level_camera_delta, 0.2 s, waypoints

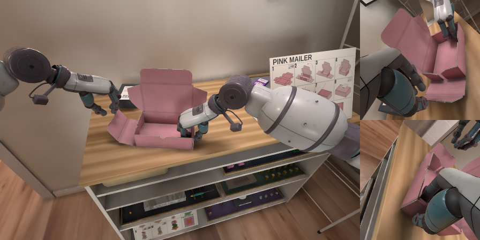R 46 483 460, 2 98 20, -99 0 10, 3, tips 22 45 153, 31 68 154, 7 69 154. L -258 384 500, 3 98 22, -88 13 -46, 13, tips 21 -40 153, 30 -73 155, 6 -74 155. Base. Head 0 41. Camera 512, 0 65 76, 100 0 0

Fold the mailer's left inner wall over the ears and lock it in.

R500501500500501500497t503530487i498480491m499491496 L479510499502465492499t500498500i500499500m500499500 B500500501 E503499
